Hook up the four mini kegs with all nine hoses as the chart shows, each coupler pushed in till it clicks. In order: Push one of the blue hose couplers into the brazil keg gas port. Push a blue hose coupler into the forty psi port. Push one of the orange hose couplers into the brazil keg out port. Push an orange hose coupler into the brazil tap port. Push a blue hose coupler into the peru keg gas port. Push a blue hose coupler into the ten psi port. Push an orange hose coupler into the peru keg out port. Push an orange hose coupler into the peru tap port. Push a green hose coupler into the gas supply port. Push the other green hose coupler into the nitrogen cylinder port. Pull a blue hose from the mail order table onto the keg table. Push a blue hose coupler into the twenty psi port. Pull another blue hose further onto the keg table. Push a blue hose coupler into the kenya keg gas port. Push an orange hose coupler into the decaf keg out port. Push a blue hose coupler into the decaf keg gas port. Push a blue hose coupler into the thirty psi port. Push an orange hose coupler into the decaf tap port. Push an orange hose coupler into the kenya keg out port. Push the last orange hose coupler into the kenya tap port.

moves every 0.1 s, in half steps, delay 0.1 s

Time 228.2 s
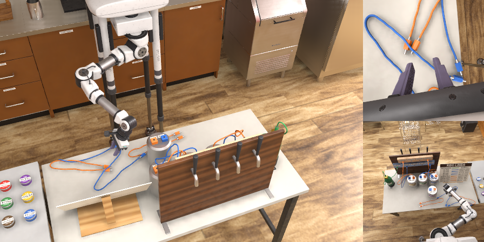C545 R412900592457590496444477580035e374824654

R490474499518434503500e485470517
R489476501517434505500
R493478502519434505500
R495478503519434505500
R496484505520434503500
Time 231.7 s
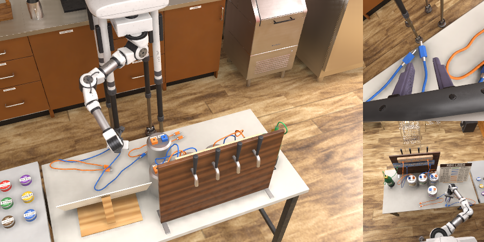C545 R418914614497576565600501503035e381834649

hold
R500500500
hold
hold
R498524520500508500494
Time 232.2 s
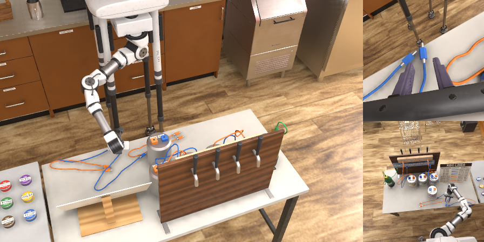C545 R418914615496574567600500505035e381835648

R497548541502514499500
R497556549502512499500
R499546541500506500500
R501528525
hold
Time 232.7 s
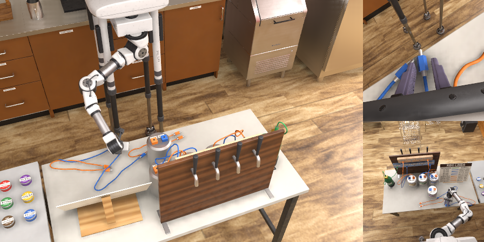C545 R418925624501574567600500498029e377840654

hold
hold
hold
hold
hold
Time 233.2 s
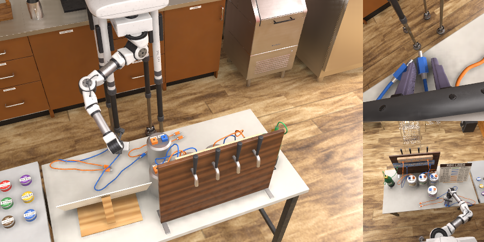C545 R418925624501574567600500498029e377841654

R500500500500500500471
hold
hold
hold
hold
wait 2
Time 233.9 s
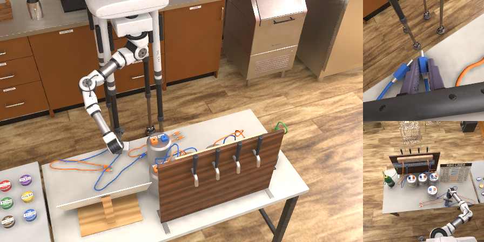C545 R418925624501574567600500498017e377840654

hold
R501478496498502501500
R502454492493504504500
R506440485481508507500
R510438478473512509500
R512438472468514510500
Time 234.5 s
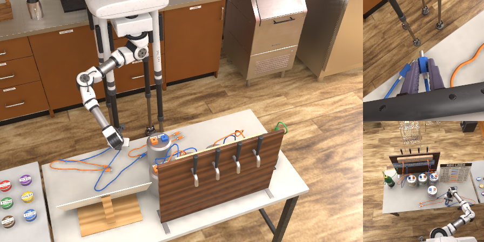C545 R419915621501582558600504492017e372832656

R512440472468516510500
R512440472469516508500
R512436470467516507500
R513416468463518506500
R516394465459522507500
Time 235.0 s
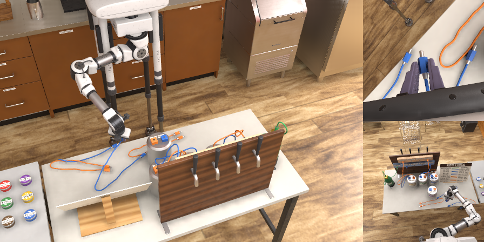C545 R422897614500595530597507476017e367816663

R519378455449528504500
R523374448439534504500
R524370444435536501500
R524368444435538496500
R523366446434538490500e485470546
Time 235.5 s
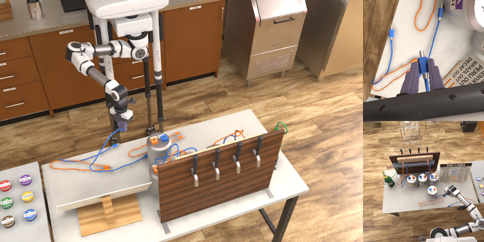C545 R428865601499598478585489448017e364795675

R522364450435538486500e481494538
R519362453437538480500
R519358455438538477500
R516356459440536471500
R516354463439532466500
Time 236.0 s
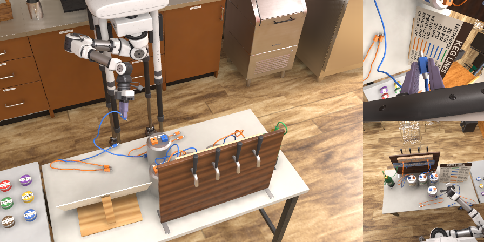C545 R433832590498575434562449441017e362792682

R513354466442530461500
R516352473443526457500
R521352485449522451500
R527358499455516446500
R536378520467510445500
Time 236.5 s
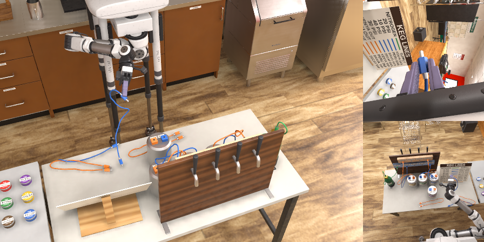C545 R438794584500535406522409466017e361791684

R545400540482504445500
R553420550492498448500
R556432553497496449500
R561438550499494446500
R568436546500494442500
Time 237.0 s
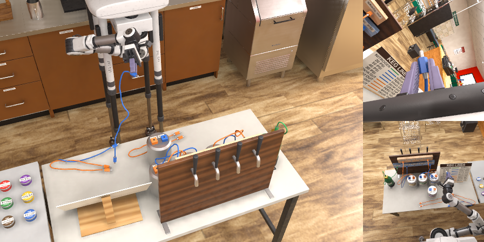C545 R451770595512520403475406477017e364793677

R579438545499494435500
R589440547500492432500
R602458558509488430500
R603476564515484438500
R569490544513488462500
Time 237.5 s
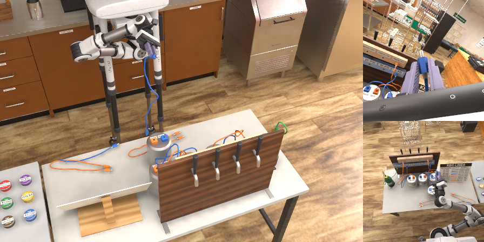C545 R476756610531512406426440468017e378790660

R526496518504494485500
R502500501
hold
hold
hold
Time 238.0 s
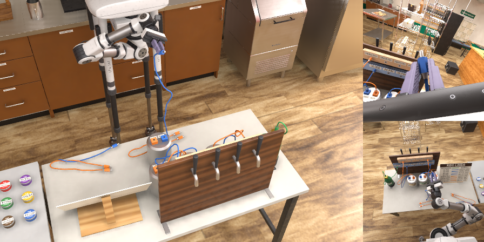C545 R480756612534511407423446465017e379790658

hold
R552508529514490479500
R608514559528478458500
R643516569535474448500
R647514560536474446500
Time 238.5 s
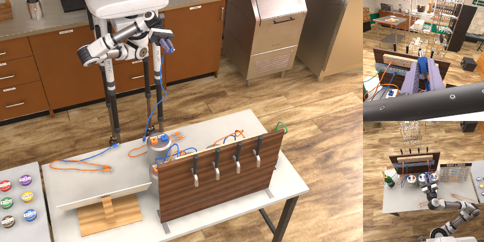C545 R497758621548516414418472450017e391788649

R649510548536474446500
R651508538534474445500
R650506527534478445500
R642504519533480447500
R619502514527484456500
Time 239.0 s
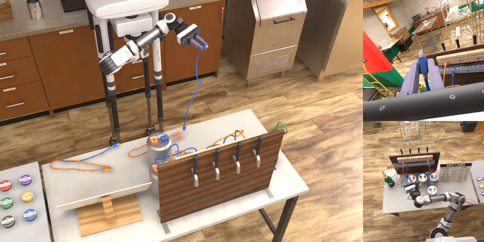C545 R536760631571511430431529434017e422792634

R592502511520486464500
R578500509519488470500
R579508505522488475500
R586544497525492490500
R590586483529498508500
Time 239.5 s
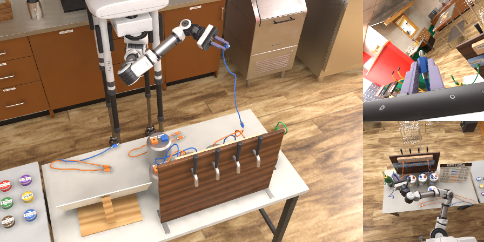C545 R559764632580507440447557437017e442802629

R582614465531500517500
R564624449530502521500
R524624430522504525500
R485616419513506527500e473530492
R462606413508506525500
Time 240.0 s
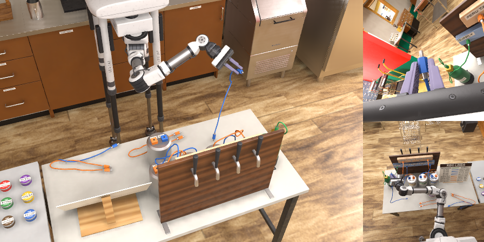C545 R570794618574534442435558451017e449812628

R457600409506506522500
R457600407506504522500
R457600407506504522500
R455598409506504522500
R455596409507504521500
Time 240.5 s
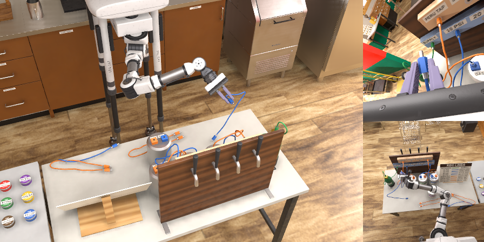C545 R559820594563551441422546457017e438821627

R455598409505504520500
R457598409504504522500
R457598409504504522500
R457594409507504521500
R459590416505504518500
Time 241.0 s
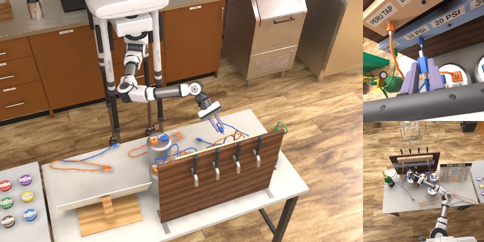C545 R548845570550565442414533462017e434828627

R468578422503504518500
R481560434503502513500
R497542443502502507500
R508528448
R515522454
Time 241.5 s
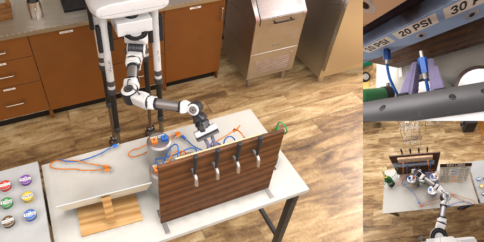C545 R544860553542571443410525464017e440831627

R510512472
R505502489
hold
hold
hold
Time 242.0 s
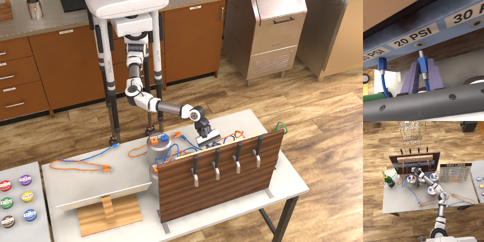C545 R546861549542570443410525464017e443831627

hold
hold
hold
hold
hold
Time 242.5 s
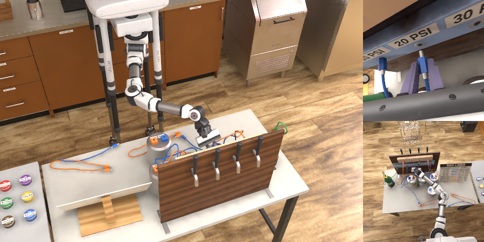C545 R546861549542570443410525465017e443831627

hold
hold
hold
hold
hold
hold
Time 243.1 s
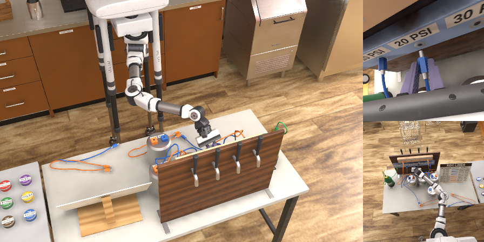C545 R546861549542570443410525465017e443831627

R501500496501500502500
R504500493503500503500
R505500489
R505500489502500501500
R503500488
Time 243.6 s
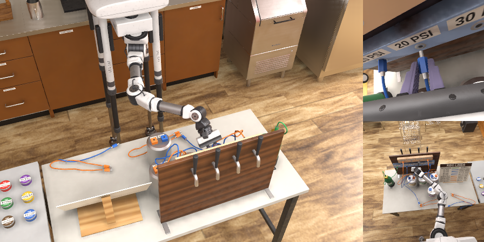C545 R546862548541572444410525465017e446830627

R503500490
R504500493
R504500493
R502500492
R502500492
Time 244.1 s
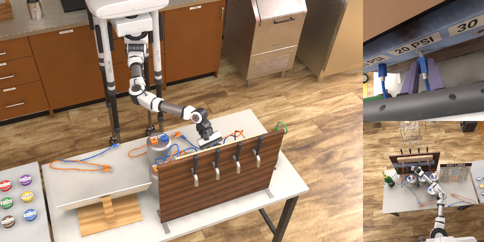C545 R547861545541572444410525465017e448830628

R504502495
hold
hold
R505502491498500499500
R506504485496500499500
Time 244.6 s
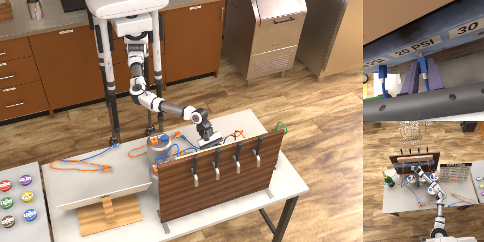C545 R547861545541572444410525465017e449830628

R509504482
R510504480497500497500
R511506476
R511506474
R510506480494502498500
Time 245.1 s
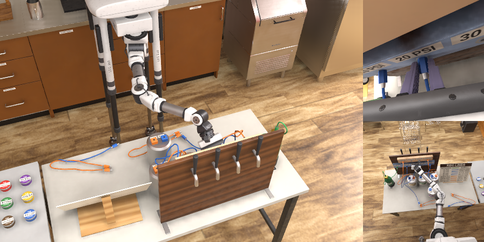C545 R548861542542572444410525465017e452830628

hold
hold
R509506482495500496500
R506506485497500497500
R504504493499500498500
R503502497500500500500
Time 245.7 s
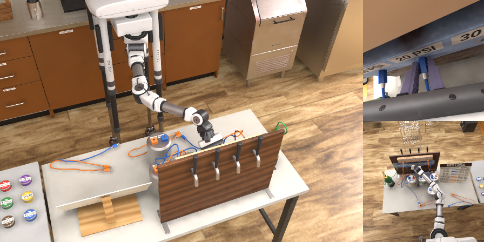C545 R548861542541572444410525465017e452830628

R500500500
R500500500500498500500
hold
hold
R500502500500500500518
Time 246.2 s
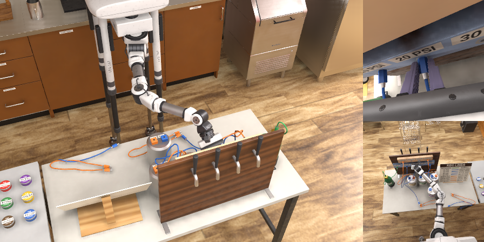C545 R548861542542572445410525464017e451829628

hold
hold
hold
hold
hold
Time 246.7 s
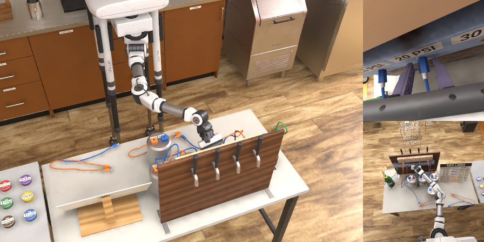C545 R548862542542572445410525464035e451830628

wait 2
R486468521
R470434541496498499500
R451406557484488498500
R442400565469478498500
R435398569456470500500
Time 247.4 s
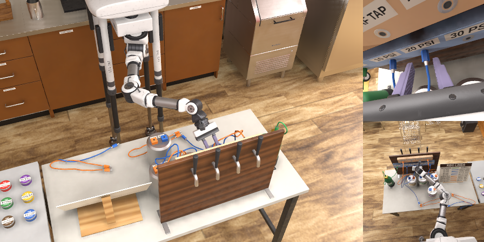C545 R539845553547565440413521455035e433826627

R433398571446466501500
R429400569443466503500e364484533
R421408569449468504500e370480543
R407422565464474509500
R392438559482478514500
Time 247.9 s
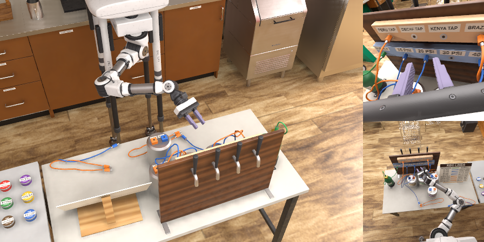C545 R519822571562539433429493430035e399821636

R382458552503478519500
R372474543519480522500
R365488537535484522500
R362500534549486524500e449474550
R362510534559488527500
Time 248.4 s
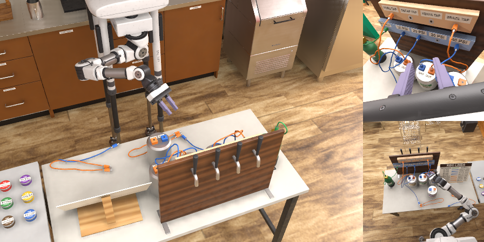C545 R490816582563558449441494420035e379811650

R362520534565490526500
R363534537569498521500
R366548540570508517500
R372564541568518517500
R382576542567526514500
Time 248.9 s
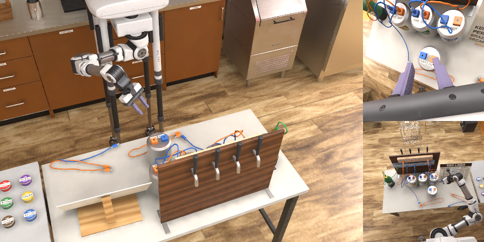C545 R452826592549587497438533429035e371808659

R395588541563534513500
R406598540558542514500
R418608542554546513500
R427612540550550514500
R435616540546552513500
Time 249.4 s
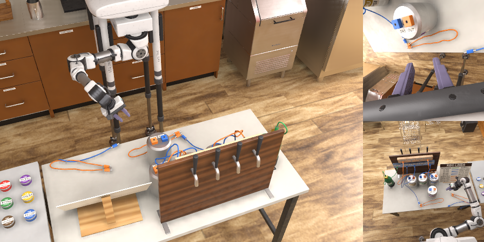C545 R429852603544586525416549480035e363815668

R444618538544554514500
R448620539544554514500
R448620537543554516500
R448622537543554518500
R450622538543552518500
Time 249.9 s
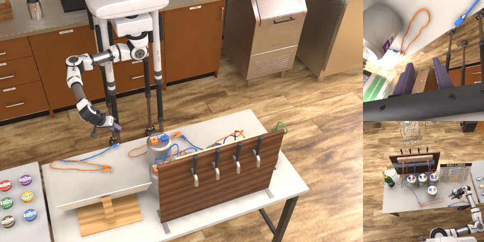C545 R415883613548580535415534540035e358825677

R450618538543550518500
R453612535540548519500
R459594528534540518500
R469570522527530514500
R484538512514516508500
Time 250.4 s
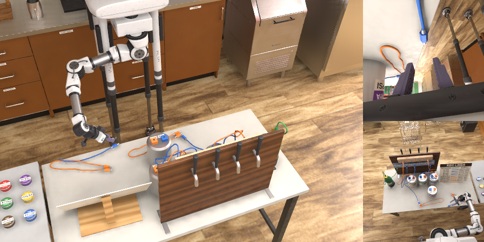C545 R405908621552575542434505575035e357833679

R495514505
hold
hold
R510520503500502500500
R519542507501506498500
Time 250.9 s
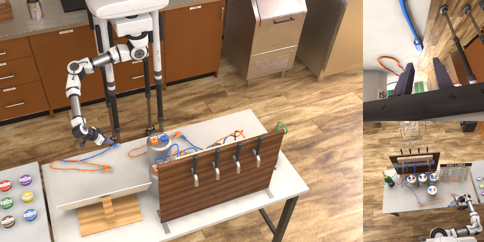C545 R404912622552574542438500578035e358835679

R523550508
R517546507500504500500
R513542506
R509538507
R505524505
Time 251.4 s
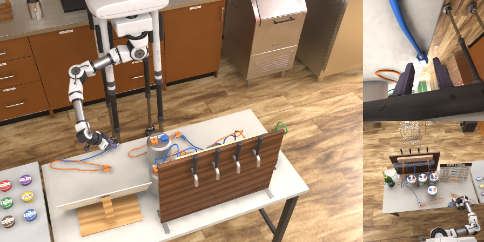C545 R408923624554574541440500580035e359841679

hold
hold
hold
R498500499500500500465
hold
hold
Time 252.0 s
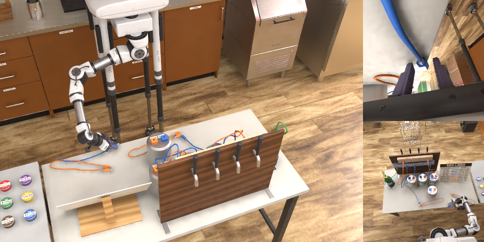C545 R408925624554574540440500580035e359843679

hold
hold
hold
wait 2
R504460495
R508420488501500498500
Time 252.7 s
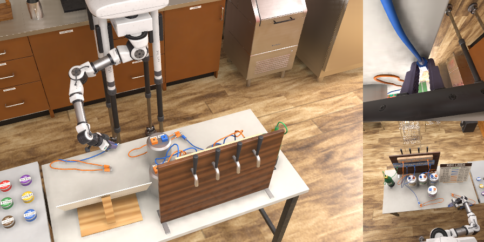C545 R408925624554574541440500580017e359841680

R511396484504500495500
R513392485505498491500
R514390485505498489500
R516390486507498490500e500466492
R518390486508498488500
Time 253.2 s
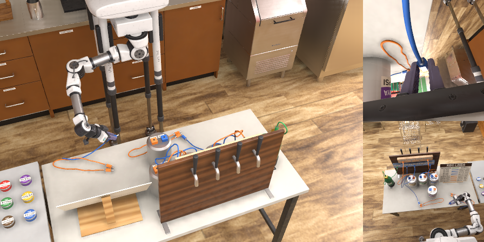C545 R411898620558569543439501580017e357829678

R517390484506498487500
R515390483506498487500
R515390483505498489500
R517390484503500488500
R517390484501500490500
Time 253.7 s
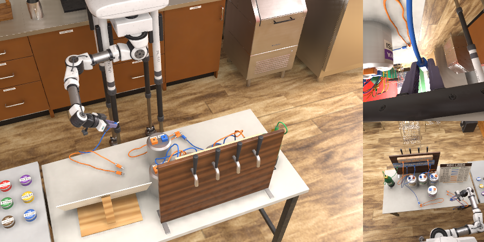C545 R415872617563562547438503579017e358822676

R515390483498502491500
R513390483496502493500
R514390481492504492500
R514392481488506492500
R514392481485510494500
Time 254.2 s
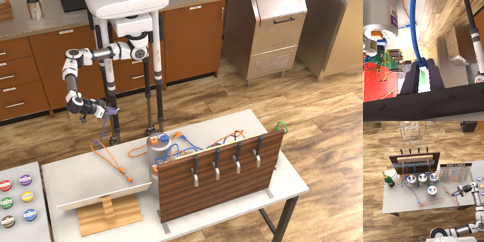C545 R419840612569558543441511580017e360808675

R512392480481510495500
R512392478479512494500
R510392478474514495500
R510392478472516496500
R508390477470516496500
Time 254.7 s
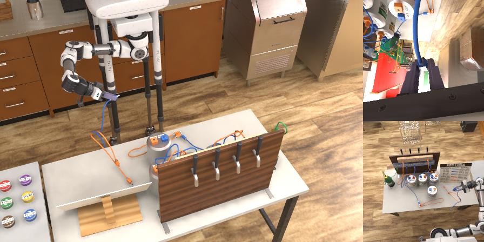C545 R422813606575562524450529582017e362796679

R509390475466518495500
R509392475462522496500
R509390475462522496500e499474527
R507388475460522495500e498482520
R506388472460524493500e500480523
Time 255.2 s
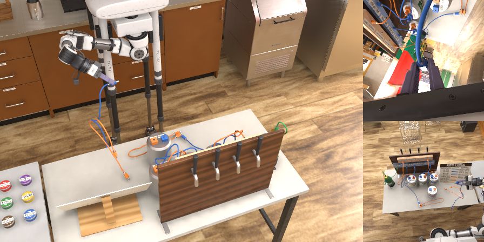C545 R424784600578561490465556575017e362788685

R505388474460524493500e500490515
R506386477458522493500e501490513
R506390477461522491500e501494502
R503406480467518493500e501498496
R502428484473514492500e501500496
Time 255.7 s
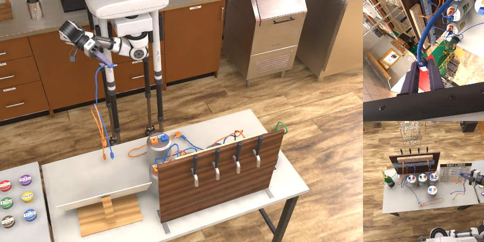C545 R426758594576549458482579558017e363785687

R501458490485508496500e501498502
hold
hold
hold
hold
